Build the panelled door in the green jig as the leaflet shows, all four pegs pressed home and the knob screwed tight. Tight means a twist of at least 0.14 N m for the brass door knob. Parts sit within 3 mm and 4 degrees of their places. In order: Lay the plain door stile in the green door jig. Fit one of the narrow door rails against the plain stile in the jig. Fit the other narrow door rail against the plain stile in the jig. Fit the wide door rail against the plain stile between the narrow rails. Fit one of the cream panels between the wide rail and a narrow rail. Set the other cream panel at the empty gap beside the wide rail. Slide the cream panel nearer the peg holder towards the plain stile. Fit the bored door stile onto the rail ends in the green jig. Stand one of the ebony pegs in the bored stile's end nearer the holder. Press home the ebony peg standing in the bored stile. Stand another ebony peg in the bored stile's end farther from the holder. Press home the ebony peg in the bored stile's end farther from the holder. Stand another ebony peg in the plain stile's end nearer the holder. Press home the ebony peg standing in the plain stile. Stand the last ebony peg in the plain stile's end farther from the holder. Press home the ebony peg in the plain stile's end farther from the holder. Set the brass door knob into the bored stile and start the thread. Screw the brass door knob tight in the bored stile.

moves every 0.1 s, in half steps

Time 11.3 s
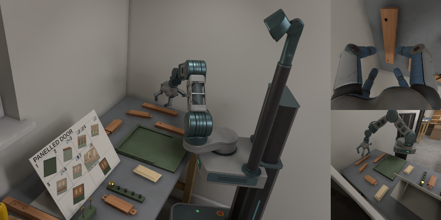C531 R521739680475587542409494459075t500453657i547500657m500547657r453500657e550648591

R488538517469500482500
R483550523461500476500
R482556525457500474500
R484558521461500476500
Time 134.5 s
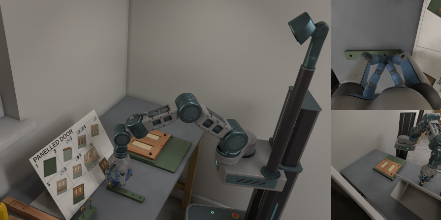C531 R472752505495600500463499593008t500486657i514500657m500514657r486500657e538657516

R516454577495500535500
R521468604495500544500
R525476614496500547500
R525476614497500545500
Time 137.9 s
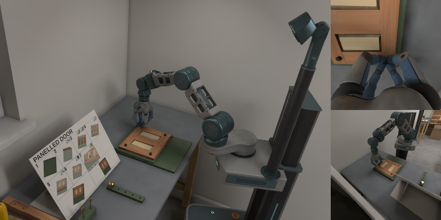C531 R491751621500600500463500593008t500486657i514500657m500514657r486500657e540654578

R500512500t500510495m499482490r518500489
Rm499482490
Rm499482489
R500502500m499482490
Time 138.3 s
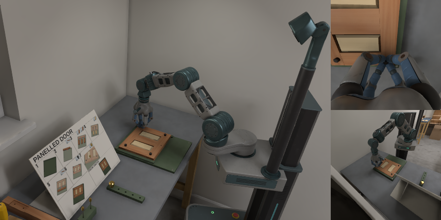C531 R491752621500600500463500593008t500486657i514500657m500514657r486500657e540654578

Rm499482490
Rt500512494i480500488m499479488r521500487
R500506500t500516491i474500483m499473483r527500482
R500510500t500517490i473500482m499472481r528500481
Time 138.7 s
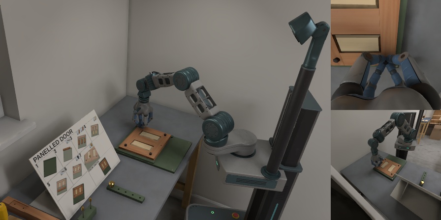C531 R491752621500600500463500593008t500486657i513500657m500513657r487500657e539655578

R502512501m499472481
R502514501t500513493i479500487m499478487r522500487
Rt500504498i493500496m500492496r508500496
Rt500499500i501500500m500501500r499500500
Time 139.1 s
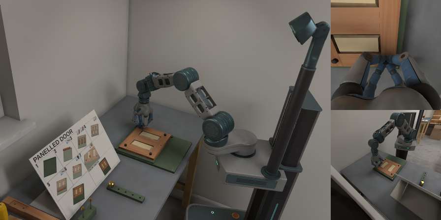C531 R491754621500600501463499593008t500486656i514500657m500513657r486500657e539655579

Rt500497500i503500500m500503500r497500500
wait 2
R500506500
R500496500i502500501m500502501r498500501
R500486500i498500499m500498499r502500499
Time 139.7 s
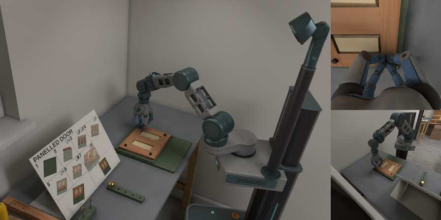C531 R491754621500600500463500593013t500484656i516500657m500516657r484500657e539655578

R500478500t500508496i486500493m500486493r514500493
R500478500t500515491i476500485m500476485r524500485
R500488500t500516491i476500484m500475484r524500484
Ri479500486r521500486
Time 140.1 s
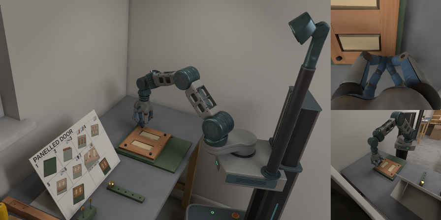C531 R491750621500600500463500593002t500489653i509500653m500510654r491500653e540653578

Rt500496504i505500504m500504503r495500504
Rt500497502i500500501m500499500r500500501
Rt500498503i503500503m500502503r497500503
Rt500502502i499500502m500499502r501500502
Rm500498502
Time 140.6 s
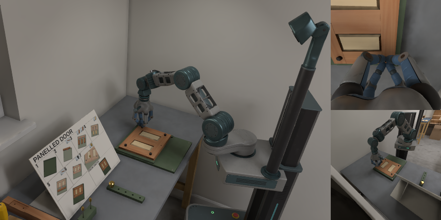C531 R491750621500600500463500593008t500486657i512500657m500513657r488500657e540653578

Rt500504500i497500501m500496500r503500501
Rt500506499i495500500m500494499r505500500
Rt500507499i494500499m500493499r506500499
R500506500t500505498i494500497m500493497r506500497
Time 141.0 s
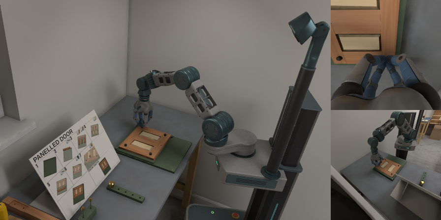C531 R491750621500600500463500593004t500489659i511500659m500512659r489500659e540653578

R500512500t500506497i492500496m500491496r508500496
R500516500t500509495i488500494m500487493r512500494
R500520500m500488494
R500522500t500508496
